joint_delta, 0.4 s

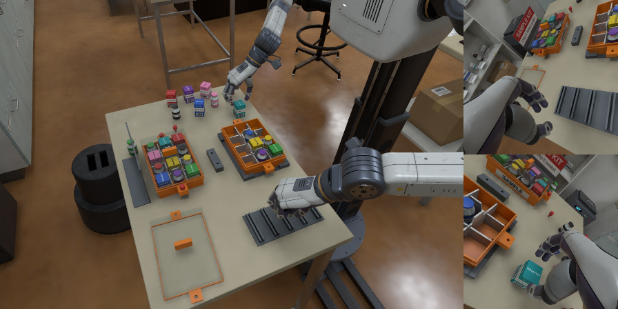R joints -20 54 -29 131 -3 -61 61, 339 -250 75, 2 0 -100, 100 -3 2, 47, tips 15 16 125, 24 78 125, 6 78 126, -10 40 66, -22 39 59. L joints 38 70 -61 110 76 -40 -14, 472 276 153, 0 0 -100, -68 74 0, 23, tips 15 -28 124, 24 -66 126, 6 -66 125, -10 -41 66, -21 -39 59. Torso joints 879. Base. Camera 769 579 761, -30 -62 -72, -90 43 0

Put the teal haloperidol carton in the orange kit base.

R500489494483489512498487t500507500i500495500m500494500r500500499l500500500 L500500500500500500500499t500500500i500500500m500500500r500500500l500500499 B500500500
